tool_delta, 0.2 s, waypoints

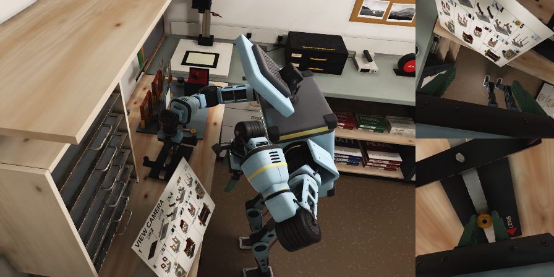R -144 1093 1084, 0 100 0, 95 0 -32, 27. L 93 822 704, -26 97 -1, -4 0 100, 110. Base. Camera 1175, 2 68 73, 100 -3 0

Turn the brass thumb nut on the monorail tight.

R500501500500500500511 L500500500 B500500500
